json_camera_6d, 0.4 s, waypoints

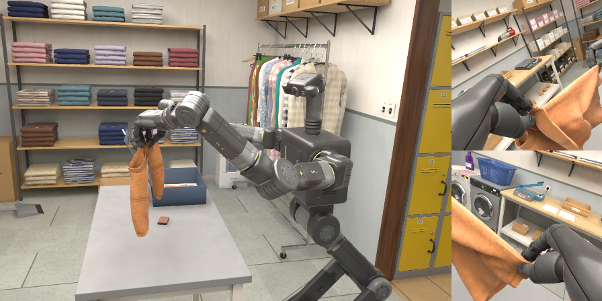R -328 -7 1449, -6 97 -24, -86 -17 -48, 0, tips 16 40 125, 22 53 126, 8 51 126, -12 47 122, -28 49 109. L -223 -28 1089, -32 71 63, 82 54 -19, 0, tips 14 -37 124, 22 -51 126, 4 -52 127, -12 -47 122, -27 -49 110. Base. Camera 713, 4 -97 -26
{"right": {"position": [-0.328, -0.007, 1.449], "rotation": [0.507, -0.179, -0.843, -0.860, -0.169, -0.481], "gripper": 0.000, "thumb": [0.016, 0.040, 0.125], "index": [0.022, 0.053, 0.126], "middle": [0.008, 0.051, 0.126], "ring": [-0.012, 0.047, 0.122], "little": [-0.028, 0.049, 0.109]}, "left": {"position": [-0.223, -0.028, 1.089], "rotation": [0.475, -0.455, 0.753, 0.820, 0.540, -0.191], "gripper": 0.000, "thumb": [0.014, -0.037, 0.124], "index": [0.022, -0.051, 0.126], "middle": [0.004, -0.052, 0.127], "ring": [-0.012, -0.047, 0.122], "little": [-0.027, -0.049, 0.110]}, "base": [0.000, 0.000, 0.000]}

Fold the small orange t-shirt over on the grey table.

{"right": {"position": [-0.334, -0.043, 1.446], "rotation": [0.519, -0.083, -0.851, -0.844, -0.204, -0.495], "gripper": 0.000, "thumb": [0.022, 0.086, 0.096], "index": [0.018, 0.024, 0.111], "middle": [0.005, 0.038, 0.118], "ring": [-0.012, 0.047, 0.122], "little": [-0.028, 0.049, 0.109]}, "left": {"position": [-0.235, 0.003, 1.084], "rotation": [0.366, -0.497, 0.786, 0.871, 0.481, -0.101], "gripper": 0.000, "thumb": [0.021, -0.081, 0.098], "index": [0.018, -0.025, 0.112], "middle": [0.005, -0.035, 0.117], "ring": [-0.012, -0.048, 0.122], "little": [-0.027, -0.049, 0.110]}, "base": [0.000, 0.000, 0.000]}
